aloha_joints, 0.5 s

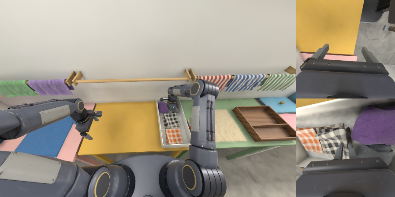R joints 3 62 -3 73 -20 61 -80, 523 -225 56, -26 0 -97, 97 -1 -26, 17. L joints -3 5 -19 123 -23 49 -91, 327 314 232, 0 0 -100, -100 2 0, 109. Torso joints 592. Base. Head -3 49. Camera 51 -4 803, 66 -3 -75, -5 -100 0
[-0.059, 0.089, -0.324, 2.151, -0.409, 0.859, -1.589, 0.99, 0.057, 1.078, -0.058, 1.269, -0.357, 1.062, -1.391, 0.16, 0.592, 0.000, 0.000, 0.000, -0.052, 0.849]

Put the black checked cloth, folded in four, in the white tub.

[-0.059, 0.089, -0.324, 2.151, -0.409, 0.859, -1.588, 0.99, 0.020, 0.921, -0.086, 1.507, -0.418, 0.766, -1.320, 0.16, 0.592, 0.000, 0.000, 0.000, -0.054, 0.849]
